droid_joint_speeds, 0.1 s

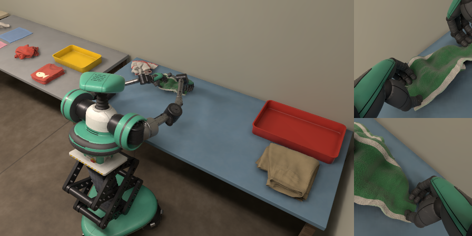R joints 92 13 -61 46 51 -61 25, 780 -99 18, -1 7 -100, 100 10 0, 23, tips 16 28 124, 21 65 125, 4 66 125, -12 62 122, -28 64 109. L joints 78 28 -63 81 20 -50 52, 757 80 30, 42 -9 -90, -90 11 -43, 35, tips 15 -21 125, 21 -73 125, 4 -69 126, -13 -73 122, -28 -75 109. Torso joints 127. Base. Camera -620 -976 1296, 60 41 -68, 54 -84 -3

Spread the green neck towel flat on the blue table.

[0.00, 0.00, 0.00, 0.00, 0.00, 0.00, 0.00, 0.76, 0.000, 0.000, 0.000, 0.000, 0.000, 0.000, 0.000, 0.000, 0.000, 0.000, 0.000, 0.000, 0.000, 0.000, 0.000, -0.37, 0.08, 0.11, 0.26, -0.99, 0.26, 0.53, 0.65, 0.000, 0.000, 0.000, 0.000, 0.000, 0.000, 0.000, 0.000, 0.000, 0.000, 0.000, 0.000, 0.000, 0.000, 0.000, 0.000, 0.000, 0.000, 0.00]
